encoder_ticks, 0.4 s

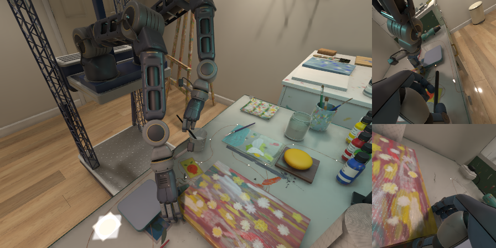R joints -3 69 -28 83 129 9 -73, 841 -310 16, 18 17 -97, 66 -75 0, 57, tips 13 5 104, 18 72 105, 3 79 105, -10 79 102. L joints 7 55 29 98 39 21 -87, 687 -100 92, -20 -10 -98, -45 89 0, 15, tips 14 -20 91, 14 -59 92, 5 -37 63, -8 -34 55. Torso joints 548. Camera 1047 -514 519, -52 61 -60, 76 65 0
2011,2839,1729,2990,3516,2149,1221,57,13,5,104,18,72,105,3,79,105,-10,79,102,2129,2679,2380,3165,2490,2285,1063,15,14,-20,91,14,-59,92,5,-37,63,-8,-34,55,548

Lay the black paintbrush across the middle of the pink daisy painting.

2011,2839,1729,2990,3516,2149,1221,56,14,6,104,18,71,105,3,78,105,-10,80,102,2128,2679,2380,3165,2490,2284,1063,9,15,-25,91,14,-54,92,5,-36,62,-8,-34,55,548
